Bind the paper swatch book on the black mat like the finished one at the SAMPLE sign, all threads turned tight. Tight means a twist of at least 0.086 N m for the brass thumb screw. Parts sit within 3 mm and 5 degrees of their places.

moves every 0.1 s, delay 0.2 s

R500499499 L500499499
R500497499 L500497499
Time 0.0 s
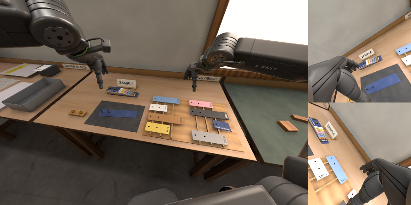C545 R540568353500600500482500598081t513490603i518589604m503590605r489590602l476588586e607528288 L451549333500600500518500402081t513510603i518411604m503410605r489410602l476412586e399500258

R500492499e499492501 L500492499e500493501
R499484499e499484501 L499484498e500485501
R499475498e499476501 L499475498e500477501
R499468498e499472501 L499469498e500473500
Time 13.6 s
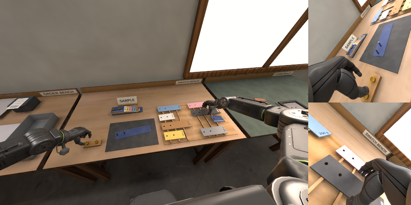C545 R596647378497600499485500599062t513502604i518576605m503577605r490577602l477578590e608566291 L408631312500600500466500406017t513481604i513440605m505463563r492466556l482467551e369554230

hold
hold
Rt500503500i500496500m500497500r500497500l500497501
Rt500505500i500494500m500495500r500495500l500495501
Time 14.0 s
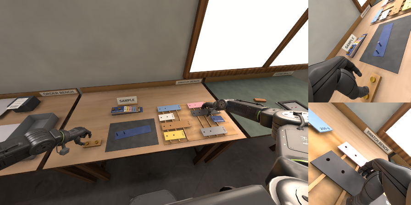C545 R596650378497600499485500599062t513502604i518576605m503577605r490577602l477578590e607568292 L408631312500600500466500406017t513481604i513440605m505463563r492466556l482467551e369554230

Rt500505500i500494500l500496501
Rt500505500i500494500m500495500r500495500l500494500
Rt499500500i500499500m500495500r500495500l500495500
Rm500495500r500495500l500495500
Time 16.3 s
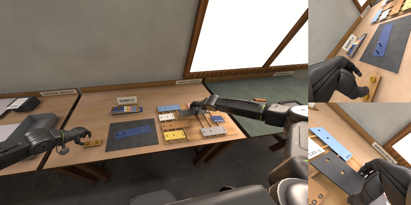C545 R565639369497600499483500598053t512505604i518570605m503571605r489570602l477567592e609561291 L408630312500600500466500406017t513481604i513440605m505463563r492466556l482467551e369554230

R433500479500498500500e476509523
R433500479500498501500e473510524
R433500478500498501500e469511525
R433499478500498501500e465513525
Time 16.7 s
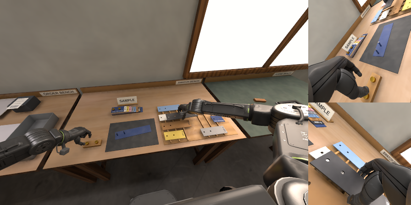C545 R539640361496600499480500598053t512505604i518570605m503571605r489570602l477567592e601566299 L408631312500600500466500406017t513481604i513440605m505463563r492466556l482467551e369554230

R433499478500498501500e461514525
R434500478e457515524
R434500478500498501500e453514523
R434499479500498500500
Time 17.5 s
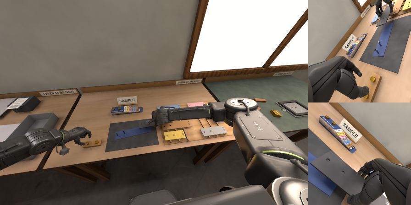C545 R493640347496600499476500597053t512505604i518570605m503571605r489570602l477567592e571575313 L408631312500600500466500406017t513481604i513440605m505463563r492466556l482467551e369554230

R439503480
R445505482
R457505485t501504500
R470504489e468505497
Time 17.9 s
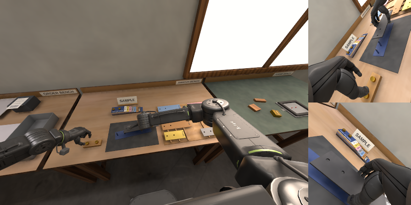C545 R471641340495600499474500597053t512505604i518570605m503571605r489570602l477567592e552579315 L408631312501600500466500406017t513481604i513440605m505463563r492466556l482467551e370554230

R484502493
R493501497
R499500499
hold
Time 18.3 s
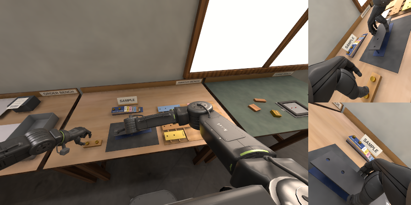C545 R461643336495600499474500597053t513505604i518570605m503571605r489570602l477567592e544581315 L408631312501600500466500406017t513481604i513440605m505463563r492466556l482467551e370554230

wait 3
R502499499
R503499499
hold
Rt499504500
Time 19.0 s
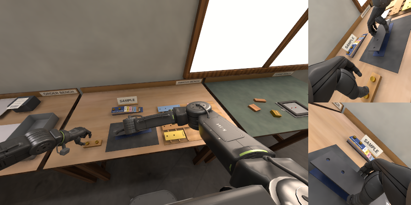C545 R461643336495600499474500597053t513505604i518570605m503571605r489570602l477567592e544581315 L408631312501600500466500406017t513481604i513440605m505463563r492466556l482467551e370554230

hold
hold
R500501501500500499500
R500503502500499498500
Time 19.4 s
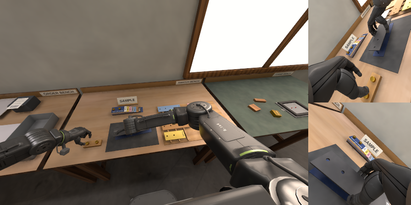C545 R461643336495600499474500597053t513505604i518570605m503571605r489570602l477567592e544581315 L408631312501600500466500406017t513481604i513440605m505463563r492466556l482467551e370554230

R500504501
R500504500
R501503500
R501502500
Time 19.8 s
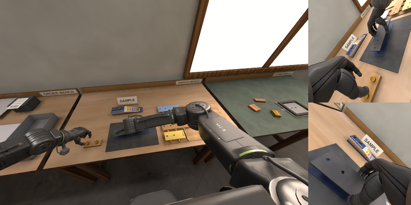C545 R461644337497600499473501596053t513505604i518570605m503571605r489570602l477567592e543581314 L408631312501600500466500406017t513481604i513440605m505463563r492466556l482467551e370554230

R501502499
R501502499
R501503499
R501503499
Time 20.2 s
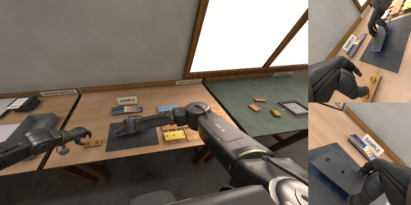C545 R461645337497600498473501596053t513505604i518570605m503571605r489570602l477567592e543582314 L408631312501600500466500406017t513481604i513440605m505463563r492466556l482467551e370554230

hold
hold
hold
R502503500
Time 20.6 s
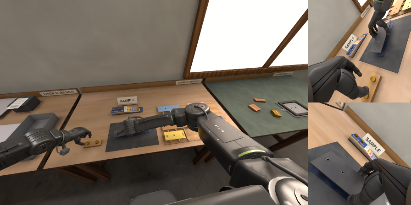C545 R461646337497600499473501596053t513505604i518570605m503571605r489570602l477567592e543582314 L408631312501600500466500406017t513481604i513440605m505463563r492466556l482467551e370554230

R502507500
R502511499
R501512499
R501512499
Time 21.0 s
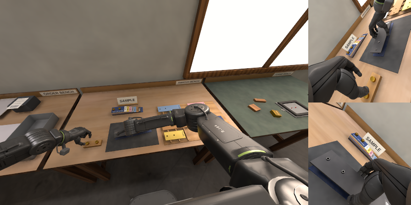C545 R461648337497600499473500596053t513505604i518570605m503571605r489570602l477567592e543583314 L408631312501600500466500406017t513481604i513440605m505463563r492466556l482467551e370554230

R501509499t500503500i500498500
R501505499t500501500i500499500
Rt500499500i500501500m500501500r500501500l500501500
Rt500499500i500502500m500502500r500502500l500502500
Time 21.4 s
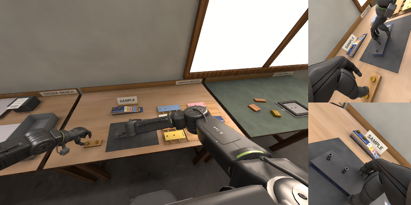C545 R461652337497600499473501596053t513505604i518570605m503571605r489570602l477567592e542585312 L408631312501600500466500406017t513481604i513440605m505463563r492466556l482467551e370554230

R501500499t500498500i500502500m500503500r500503500l500503500
Rt500498500i500502500m500503500r500503500l500503500
Rt500499500i500503500r500504500l500506500
Rl500507500
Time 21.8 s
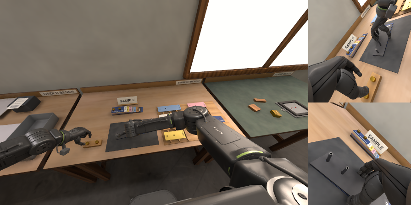C545 R461652337497600499473501596058t512503604i518573605m503573605r489573602l477570592e542585312 L408631312501600500466500406017t513481604i513440605m505463563r492466556l482467551e370554230

Rm500501500
hold
hold
R501488499t500498500i500502500m500503500r500502500l500503499
R503476499e504487507
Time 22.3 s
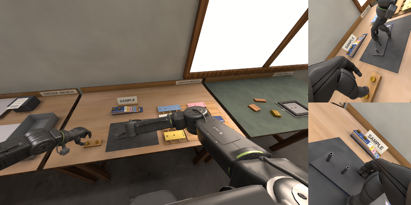C545 R461652337497600499473501596059t512503604i518575605m503574605r489575602l477575592e542585312 L408631312501600500466500406017t513481604i513440605m505463563r492466556l482467551e370554230

R511465501t500499500m500502500e514481510
R523464503500501500500e524479510
R542474506500502500500e540483507
R557487508500503500500e552488502
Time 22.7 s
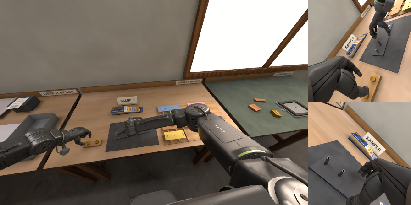C545 R463644337497600499473500596062t512502604i518576605m503577605r489577602l477578591e546580315 L408631312501600500466500406017t513481604i513440605m505463563r492466556l482467551e370554230

R567497510500504500500e559491497
R569500510500504500500e561492492
R570501511500504500500e560491488
R569501510500504500500e559490484
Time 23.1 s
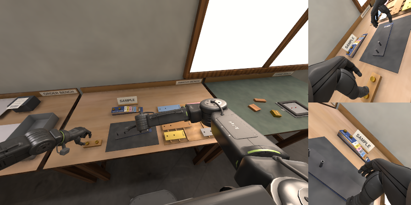C545 R481640340496600499477500597062t512502604i518576605m503577605r489577602l477578591e565576315 L408631312501600500466500406017t513481604i513440605m505463563r492466556l482467551e369554230

R570502510500504500500e558489480
R570502510500504500500e554488477
R570502510e551487474
R568502510500503500500e547487472
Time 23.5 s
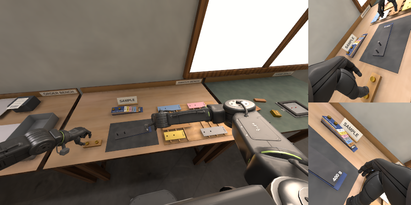C545 R504640344496600499481500598062t512502604i518576605m503577605r489577602l477578591e585573308 L408631312501600500466500406017t513481604i513440605m505463563r492466556l482467551e369554230

R564504509e541489472
R558507508500502500500e533490475
R546508506e524493480
R533507505
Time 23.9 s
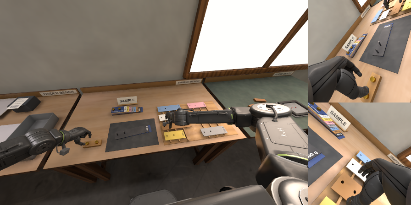C545 R524641347495600500484500599062t512502604i518576605m503577605r489577602l477578591e597570301 L408631312501600500466500406017t513481604i513440605m505463563r492466556l482467551e369554230

R519504502
R509502501
hold
hold
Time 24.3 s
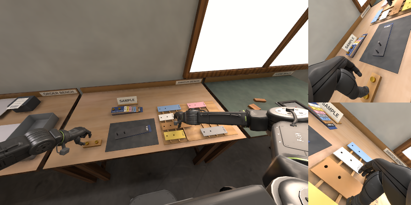C545 R537644350496600500485500599062t512502604i518576605m503577605r489577602l477578591e604567295 L408631312500600500466500406017t513481604i513440605m505463563r492466556l482467551e369554230

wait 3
R499499499
hold
hold
R500500499
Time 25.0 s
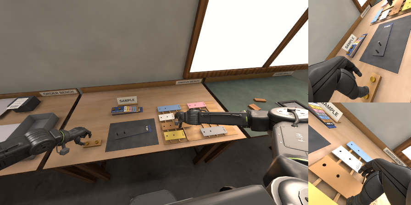C545 R538644350496600500485500599062t512502604i518576605m503577605r489577602l477578591e604567295 L408631312500600500466500406017t513481604i513440605m505463563r492466556l482467551e369554230

hold
hold
R501507499
R501513498
R501518498
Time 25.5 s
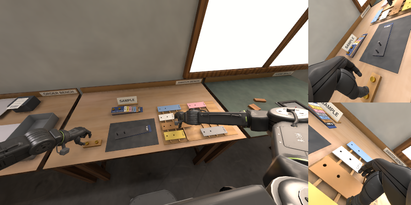C545 R537644350496600500485500599062t512502604i518576605m503577605r489577602l477578591e604568295 L408631312500600500466500406017t513481604i513440605m505463563r492466556l482467551e369554230

R500517498
R500511499
hold
R501501499500501500500
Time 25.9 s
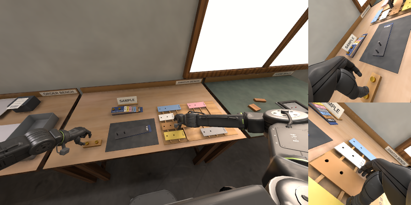C545 R537649349496600499485500599062t512502604i518576605m503577605r489577602l477578591e603570295 L408631312500600500466500406017t513481604i513440605m505463563r492466556l482467551e369554230

Rt500504500i500497500m500497500r500496500l500497501
Rt500506500i500495500m500495500r500494500l500495501
R500499500t500506500i500495500m500495500l500496501
Rt500506500i500495500m500495500r500494500l500494500
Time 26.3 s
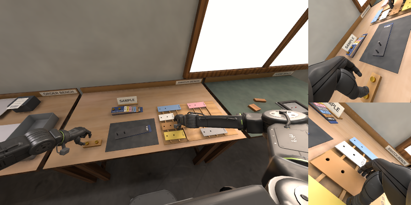C545 R538650349496600499486500599060t512503604i518575605m503575605r489575602l477577591e603571296 L408631312500600500466500406017t513481604i513440605m505463563r492466556l482467551e369554230

Rt500501500i500495500m500495500r500495500l500495500
Ri500499500m500498500r500500501l500495500
Rt500505500i500499500m500500499r500500501
Rm500501500
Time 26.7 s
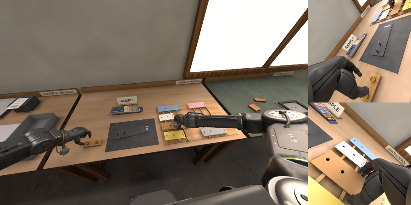C545 R537650349496600499486500599053t513505604i518570605m503570605r489570602l477569592e603571296 L408631312500600500466500406017t513481604i513440605m505463563r492466556l482467551e369554230

Rt500507500
Rt500505500i500498500m500499500r500500499
hold
hold
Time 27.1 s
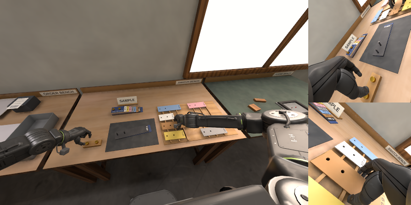C545 R537650350496600499486500599053t513507604i518572605m503572605r489571603l477568592e603571296 L408631312500600500466500406017t513481604i513440605m505463563r492466556l482467551e369554230

R500488499
R498478498
R486469497500499500500
R471470494500498500500
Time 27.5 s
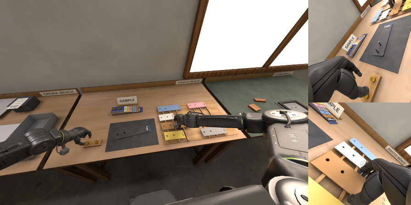C545 R537647349496600500486500599052t513507604i518571605m503572605r489572602l477568592e603570295 L408631312500600500466500406017t513481604i513440605m505463563r492466556l482467551e369554230

R454478491500497500500e477498522
R443489489500497500500e465504529
R436496488500497500500
R434500488500496500500
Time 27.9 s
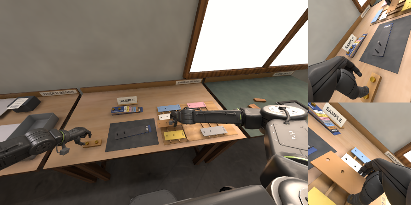C545 R527640348496600499483500599052t513507604i518571605m503572605r489572602l477568592e601568298 L408631312500600500466500406017t513481604i513440605m505463563r492466556l482467551e369554230

R434500488500496500500
R434500487500496500500e446513524
R434500487500497500500e443511521 L501499499
R434500488500497501500e442510517
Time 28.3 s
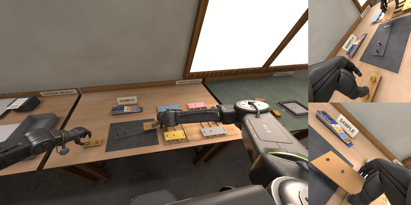C545 R502640343496600499479500598052t513507604i518571605m503572605r489572602l477568592e581574310 L408631312500600500466500406017t513481604i513440605m505463563r492466556l482467551e369554230

R435501488500497501500e441511512
R436502488500496501500e441511508
R440503488e443510504
R447505489e448510500
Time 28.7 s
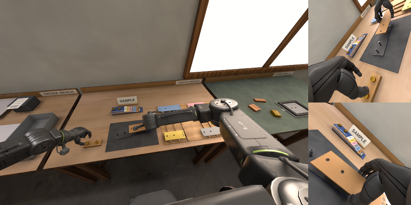C545 R479640339496600498475501597052t513507604i518571605m503572605r489572602l477568592e561577315 L408631312501600500466500406017t513481604i513440605m505463563r492466556l482467551e369554230

R459505491
R471504494t499504500
R484502497
hold
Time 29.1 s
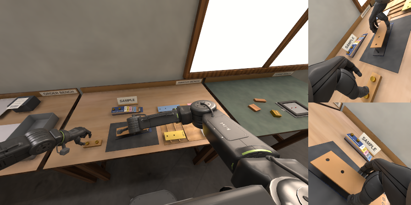C545 R463642337496600498474501597053t513507604i518571605m503572605r489572602l477568592e546580315 L408631312501600500466500406017t513481604i513440605m505463563r492466556l482467551e370554230

hold
hold
hold
hold
hold
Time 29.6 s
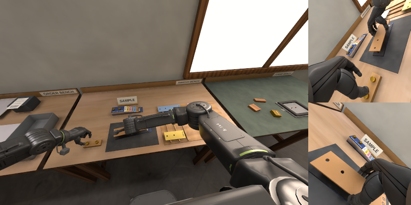C545 R461643336496600498474500597053t512507604i518571605m503572605r489572602l477568592e544581315 L408631312501600500466500406017t513481604i513440605m505463563r492466556l482467551e370554230

R502499499
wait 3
R501502500499500501500
R501504500499501502500
R501504500
R501503500
